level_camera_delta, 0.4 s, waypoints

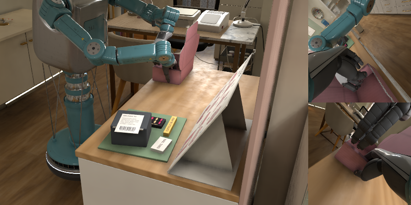R 78 643 1446, 5 99 11, 39 -13 91, 4, tips 17 41 122, 22 59 124, 5 60 124. L 24 568 1486, -1 100 0, 38 0 92, 21, tips 15 -27 124, 21 -65 125, 4 -62 125. Base. Camera 1486, 0 47 88, 100 -1 0

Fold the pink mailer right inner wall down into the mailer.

R500499500500499500496t502522490i498483493m499493497 L500504495499499499487t500494500i500506500m500509500 B500500500
